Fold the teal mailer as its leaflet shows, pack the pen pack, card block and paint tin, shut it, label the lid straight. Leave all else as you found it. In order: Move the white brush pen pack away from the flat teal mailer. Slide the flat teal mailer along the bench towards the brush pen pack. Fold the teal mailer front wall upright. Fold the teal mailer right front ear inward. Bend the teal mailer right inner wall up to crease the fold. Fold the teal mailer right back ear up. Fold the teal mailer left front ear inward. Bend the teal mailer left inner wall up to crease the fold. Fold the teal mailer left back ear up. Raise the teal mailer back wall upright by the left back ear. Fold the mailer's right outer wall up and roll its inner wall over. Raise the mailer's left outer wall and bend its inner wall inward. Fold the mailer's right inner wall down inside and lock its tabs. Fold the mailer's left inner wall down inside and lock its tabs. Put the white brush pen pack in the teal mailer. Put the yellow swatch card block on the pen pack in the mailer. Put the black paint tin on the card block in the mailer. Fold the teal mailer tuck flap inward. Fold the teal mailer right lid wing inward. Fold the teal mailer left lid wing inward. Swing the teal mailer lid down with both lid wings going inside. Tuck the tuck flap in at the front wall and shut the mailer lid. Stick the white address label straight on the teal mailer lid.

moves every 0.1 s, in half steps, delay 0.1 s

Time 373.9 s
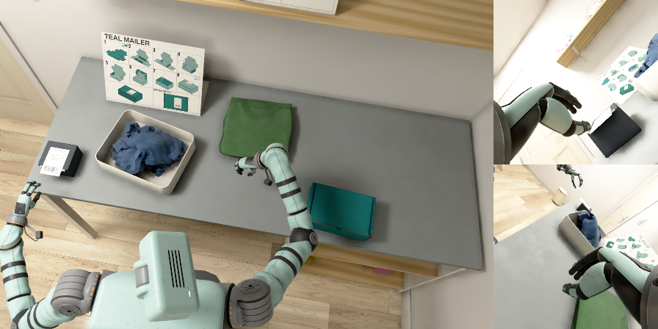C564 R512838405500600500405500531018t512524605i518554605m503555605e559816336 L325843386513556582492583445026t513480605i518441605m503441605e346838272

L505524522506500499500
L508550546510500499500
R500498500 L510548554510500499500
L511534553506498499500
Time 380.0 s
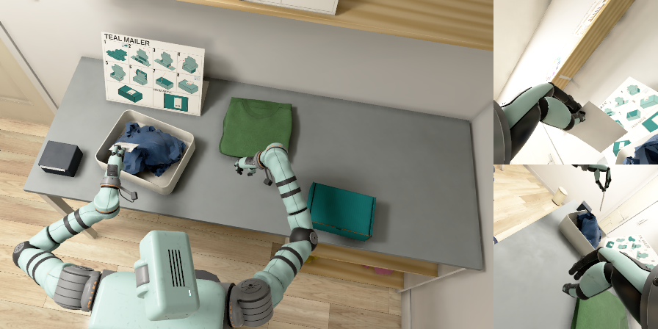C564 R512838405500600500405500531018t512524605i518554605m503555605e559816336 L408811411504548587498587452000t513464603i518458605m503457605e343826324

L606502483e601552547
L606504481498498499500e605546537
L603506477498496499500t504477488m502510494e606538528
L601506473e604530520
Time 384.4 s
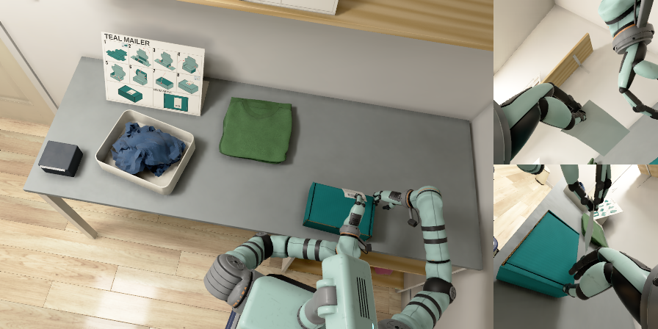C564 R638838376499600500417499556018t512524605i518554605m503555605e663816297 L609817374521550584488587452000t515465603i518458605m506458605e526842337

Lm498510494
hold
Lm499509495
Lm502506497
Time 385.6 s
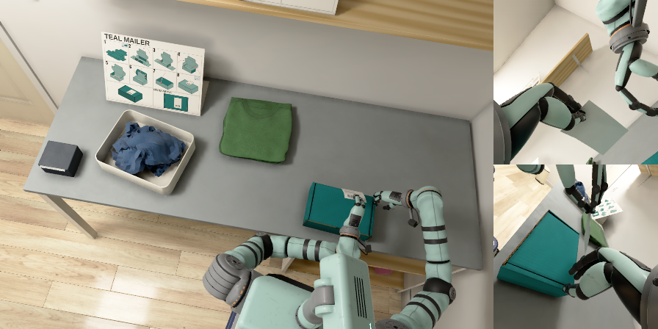C564 R637838376500600500417500556018t512524605i518554605m503555605e663816297 L609820374521550584488587452000t514465603i518458605m503458605e526842337

L498550496e492512490
L495538492e493510488
L496532488e495508490
L494528484
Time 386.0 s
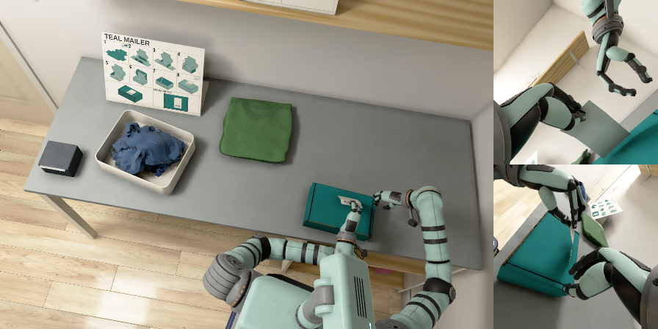C564 R637838376500600500417500556018t512524605i518554605m503555605e663816297 L609832373520550584488587452000t514465603i518458605m502457604e524844335

R490500501 L493526478
R462508511 L492528476503500499500
R432514520500498500500 L493530478506500499500
R423518524 L493532481507500497500
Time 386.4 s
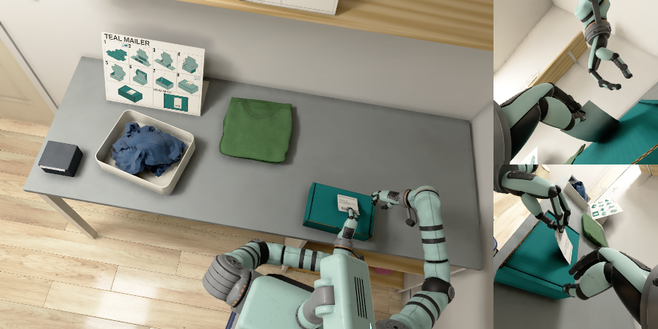C564 R634839377500600500417500556018t512524605i518554605m503555605e662817298 L608839368520549585488587453000t514465603i518458605m502457605e522846332

R426520521 L493534481509500497500e497506491
R432522516 L494534484509500497500e500500500
R446520510 L496530488508500498500e502498504
R471510505 L497516493t501478489m502508496e503498502
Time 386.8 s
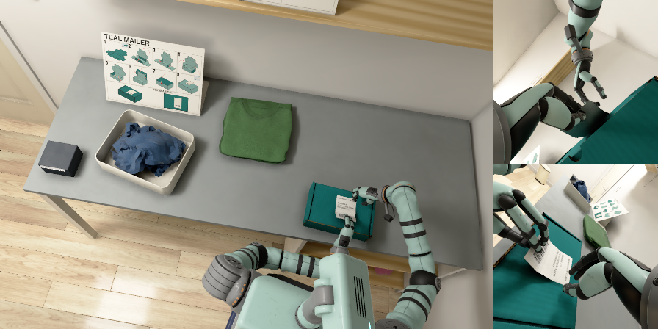C564 R618844382500600499417500555018t512524605i518554605m503555605e654820304 L607847365521542588490591459000t514464603i518458605m502457605e521848330

R490500501
R497496498
hold
hold
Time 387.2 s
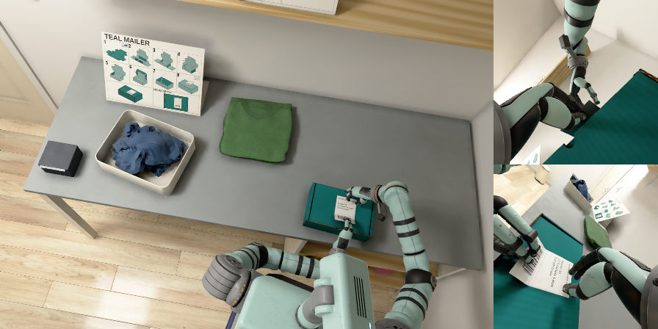C564 R614846383500600500417500555018t512524605i518554605m503555605e652821305 L607849364521541589490591460000t514465603i518458605m505457605e522848330

hold
Lm499509495
R497496498
hold
hold
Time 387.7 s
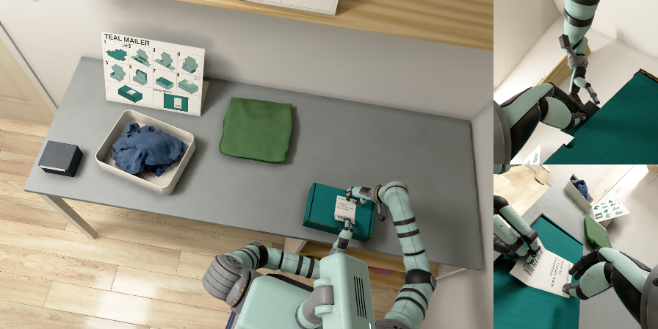C564 R614846383499600500417500555018t512524605i518554605m503555605e652821305 L607849364521541589490591460000t514465603i518458605m506457605e522848330

L498498499
L502498501
L504496505500502500500
R498496499 L506496506
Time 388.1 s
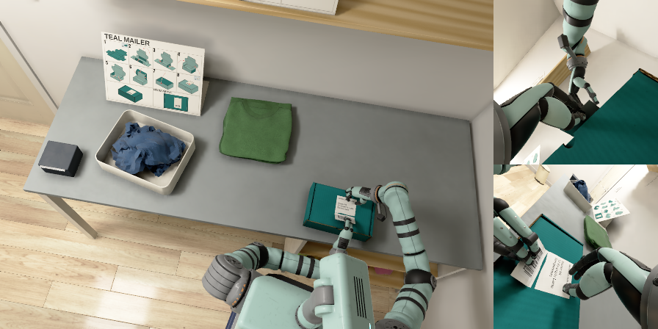C564 R614846383500600500417500555018t512524605i518554605m503555605e652821305 L607849364521541589490591460000t514465603i518458605m506457605e522848330

L504498505501504498500
L502498501
hold
hold
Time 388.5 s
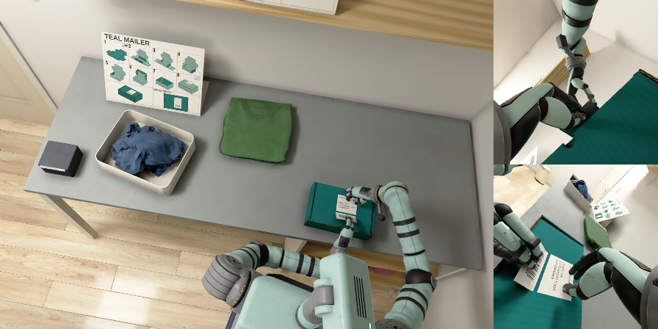C564 R614846383499600500417500555018t512524605i518554605m503555605e652821305 L608850365523540588490591461000t514465603i518458605m506458605e522847331

hold
R498514496501496498500 Lt501488495i498510495m499505497
R496528495501494498500 Lt501500500i500501500m500501500
R498530496 Lt500501500i501499500m500499500
R497524498 Lt500502500i501499500m500498500
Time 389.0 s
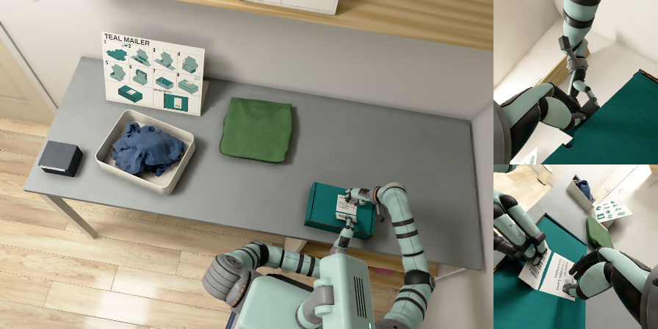C564 R614849383500600500415500553018t512524605i518554605m503555605e652823304 L608850365523540588490591461000t514465603i517457605m506457605e522847331

R497512498 Lt500502500i500498500m500498500
Lt500502500i500497500m501497500
L499498502t499509500i500490500m500491500
Rt501501500 Lt499511501m499491500
